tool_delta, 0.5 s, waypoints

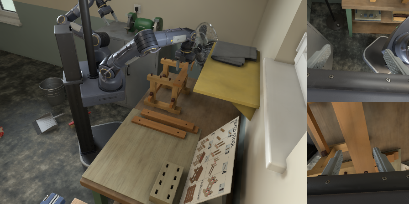R 219 646 1140, 0 100 0, 85 -1 -52, 63. L -291 553 1674, 55 79 -26, -43 0 -90, 110. Base. Camera 928, 3 62 78, 100 -5 0

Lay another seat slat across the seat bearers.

R371507500500500568501 L500500500500500500500 B500500500
